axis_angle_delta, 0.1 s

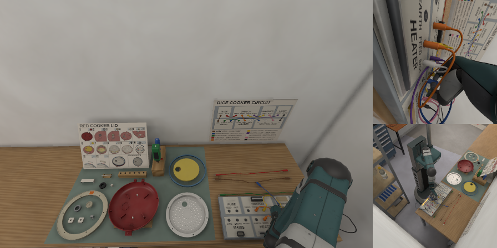R 407 -274 54, 19 -81 -56, 98 21 4, 0, tips 17 35 107, 18 55 109, 7 45 62. Base. Camera 23 182 960, 74 8 -66, 10 -99 0

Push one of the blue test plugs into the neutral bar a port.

position: -0.2 0.2 -0.2; rotation: -0.14 0.99 -0.03 0.5; gripper: 0.0; thumb: 0.3 2.1 -1.4; index: 0.5 -2.1 -1.6; middle: 0.0 0.0 0.0
base: 0.0 0.0 0.0
